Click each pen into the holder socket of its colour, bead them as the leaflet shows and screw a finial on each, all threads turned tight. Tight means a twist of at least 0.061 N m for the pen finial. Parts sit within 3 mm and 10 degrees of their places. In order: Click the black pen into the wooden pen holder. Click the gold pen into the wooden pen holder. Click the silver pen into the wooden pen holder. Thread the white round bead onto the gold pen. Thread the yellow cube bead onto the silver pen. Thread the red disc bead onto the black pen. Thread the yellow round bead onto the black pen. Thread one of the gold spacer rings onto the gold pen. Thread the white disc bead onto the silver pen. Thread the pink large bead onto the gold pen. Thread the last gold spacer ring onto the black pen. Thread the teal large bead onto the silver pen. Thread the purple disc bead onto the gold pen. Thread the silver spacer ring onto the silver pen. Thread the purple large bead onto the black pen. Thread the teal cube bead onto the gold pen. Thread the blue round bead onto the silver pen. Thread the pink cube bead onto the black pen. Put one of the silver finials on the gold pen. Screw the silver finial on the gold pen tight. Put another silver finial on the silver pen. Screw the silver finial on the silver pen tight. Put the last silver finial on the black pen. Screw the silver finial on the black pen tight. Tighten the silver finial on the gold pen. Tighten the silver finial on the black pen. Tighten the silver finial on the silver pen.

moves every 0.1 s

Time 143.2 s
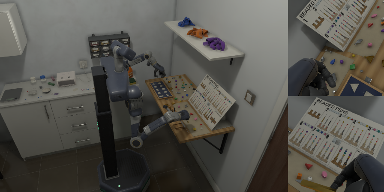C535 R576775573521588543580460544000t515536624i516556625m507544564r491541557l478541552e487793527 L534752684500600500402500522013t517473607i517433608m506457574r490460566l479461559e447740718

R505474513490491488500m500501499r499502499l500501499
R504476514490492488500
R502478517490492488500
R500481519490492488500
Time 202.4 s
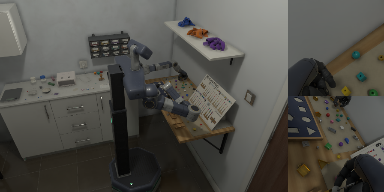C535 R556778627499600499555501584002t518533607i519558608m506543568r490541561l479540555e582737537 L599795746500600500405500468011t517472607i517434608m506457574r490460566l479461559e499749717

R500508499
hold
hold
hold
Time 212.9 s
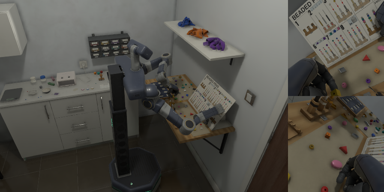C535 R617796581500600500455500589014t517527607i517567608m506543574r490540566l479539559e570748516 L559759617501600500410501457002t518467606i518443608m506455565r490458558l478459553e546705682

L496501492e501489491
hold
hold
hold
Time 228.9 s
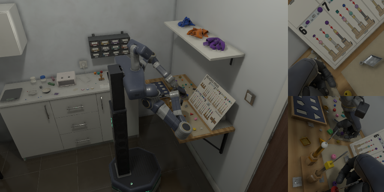C535 R563779604500600500539500592013t517527606i517566608m507544568r490540559l479539554e562746504 L584796663499600500401500489013t518473606i518434608m506457574r490460566l478461560e512717719

Rm500500506r500500503l500500503
Rr500500502
Rr500500502l501500502
Rm500500501r500500502
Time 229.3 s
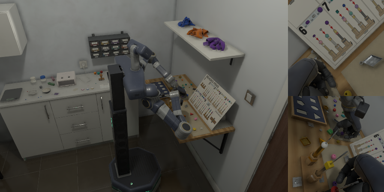C535 R563779604500600500539500592013t518527606i517566608m507544573r490540564l479539558e562746504 L584796663499600500401500489013t518473606i518434608m506457574r490460566l478461560e512717719

Rr500500502l501500502
Rr500500502l500500502
R499496500t499501500i500498499
R499488500t500504499i501496498m500500498r500501499l500501499
R501477499t500501500i500499499m500500501r500500501l500500501
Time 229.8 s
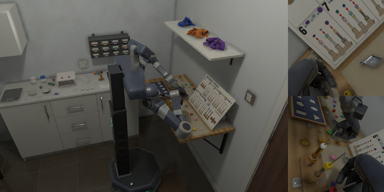C535 R563777604500600500539500592011t517528606i518565607m507544573r490540565l479539559e563745504 L584796663499600500401500489013t518473606i518434608m506457574r490460566l478461560e512717719

R502467498t500503499i500497499m500500499r500500499l500500499
R511474493500499500500t500499501i500501501m500500502r500500501l500500501
R524496485500497500500i500501501
R533516480500495500500t500499501
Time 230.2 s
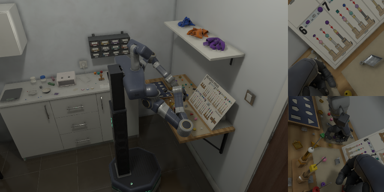C535 R569768601501600500537500593010t517529606i518564607m507544574r490540566l478539559e563741502 L584796663500600500401500489013t518473606i518434608m506457574r490460566l478461560e512717719

R535528479500494500500
R534532479500494500500e477516487
R533533480500494500500e482513491
R530533482500494500500e487513496
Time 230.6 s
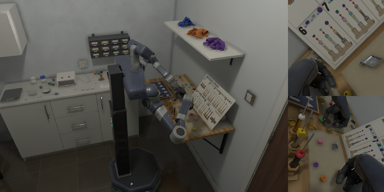C535 R584782592500600500528500596010t517529607i518565608m507544575r490540566l478539559e553748496 L584796663500600500401500489013t518473606i518434608m506457574r490460566l478461560e512717719

R525532485500495499500e490514500
R517528490500497499500e493512502
R507522495e495510502
R501514499e497507502
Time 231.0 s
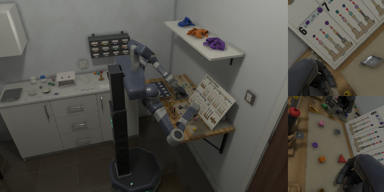C535 R593794587500600500524500597010t517529607i518565608m507544575r490540566l478539559e549753496 L584796663499600500401500489013t518473606i518434608m506457574r490460566l478461560e512717719

R499506500e499503501
hold
hold
hold
L499502499
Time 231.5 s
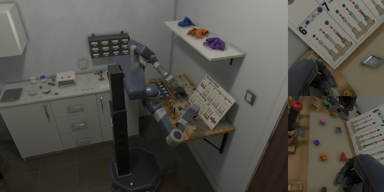C535 R593796587500600500524500597010t517529607i518565608m507544575r490540566l478539559e548754496 L584796663499600500401500489013t518473606i518434608m506457574r490460566l478461560e512717719

L499505498
L500509497499500499500
L500511496e505509498
L500513497e505509497
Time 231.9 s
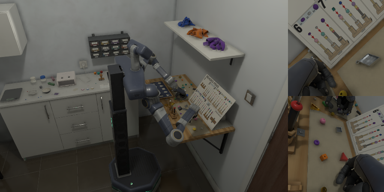C535 R593796587500600500524500597010t517529607i518565608m507544575r490540566l478539559e549754496 L584800662500600499401500489013t518473606i518434608m506457574r490460566l478461560e513720718

L499513497e505509497
L499510499e502510498
L499506500e501506499
L499503501
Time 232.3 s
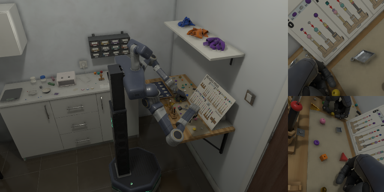C535 R593796587500600500524500597010t517529607i518565608m507544575r490540566l478539559e548754496 L584804661500600499401500489013t518473606i518434608m506457574r490460566l478461560e514724718

hold
hold
hold
Li499500500
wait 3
L499500500t500495500i500505500
hold
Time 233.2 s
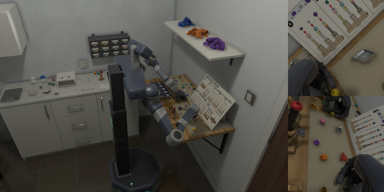C535 R593796587500600500524500597010t517529607i518565608m507544575r490540566l478539559e548754496 L584804661500600499401500489011t518472606i517434608m506457574r490460566l478461560e514724718

Li501505500
Lt500498500i501505500
Li501505500
Lt500498500
